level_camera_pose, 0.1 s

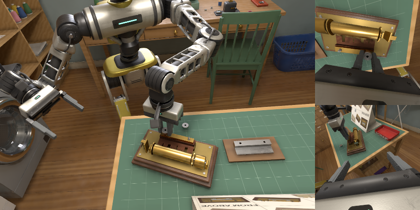R -328 435 404, 78 50 -38, -44 0 -90, 110. L -24 515 405, 0 100 0, -90 0 44, 23. Base. Camera 1413, -7 70 71, 100 10 0
R418609351578550462456500410110 L494629351500600500410500544023 B500500500

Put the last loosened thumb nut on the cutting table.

L494629351500600500400500499014
